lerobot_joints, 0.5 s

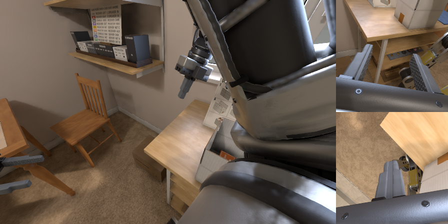R joints 146 -15 121 116 55 81 -55, 342 -340 306, 15 35 -93, -35 -86 -38, 0. L joints 47 33 -35 70 123 -98 -81, 457 125 199, -34 -90 -26, -93 36 0, 60. Torso joints 385. Base. Head -42 38. Camera 104 -57 511, 59 -53 -62, -67 -74 0
{"right_j1.pos": 145.9, "right_j2.pos": -14.6, "right_j3.pos": 121.3, "right_j4.pos": 115.7, "right_j5.pos": 55.2, "right_j6.pos": 81.0, "right_j7.pos": -55.0, "right_grip.pos": 0, "left_j1.pos": 47.3, "left_j2.pos": 33.0, "left_j3.pos": -34.7, "left_j4.pos": 70.2, "left_j5.pos": 123.0, "left_j6.pos": -97.8, "left_j7.pos": -81.4, "left_grip.pos": 55, "t1.pos": 384.7, "forward.pos": 0.0, "left.pos": 0.0, "turn_left.pos": 0.0, "pan.pos": -41.9, "tilt.pos": 38.0}

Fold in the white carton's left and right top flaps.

{"right_j1.pos": 145.9, "right_j2.pos": -14.6, "right_j3.pos": 121.3, "right_j4.pos": 115.7, "right_j5.pos": 55.1, "right_j6.pos": 81.0, "right_j7.pos": -55.0, "right_grip.pos": 0, "left_j1.pos": 47.2, "left_j2.pos": 33.1, "left_j3.pos": -34.7, "left_j4.pos": 70.3, "left_j5.pos": 123.0, "left_j6.pos": -97.7, "left_j7.pos": -81.4, "left_grip.pos": 55, "t1.pos": 384.7, "forward.pos": 0.0, "left.pos": 0.0, "turn_left.pos": -17.0, "pan.pos": -41.9, "tilt.pos": 38.0}
